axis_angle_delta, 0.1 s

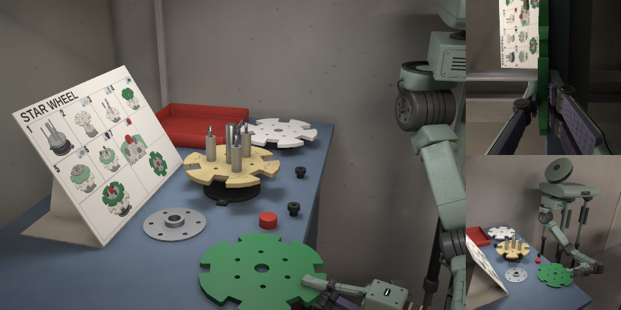R 426 553 865, 97 -26 1, 1 0 -100, 10. Base. Camera 371 1198 1380, 26 -88 -39, -96 -28 -1

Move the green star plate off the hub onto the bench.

position: 0.0 0.0 0.0; rotation: 0.34 -0.92 0.19 0.3; gripper: 2.4
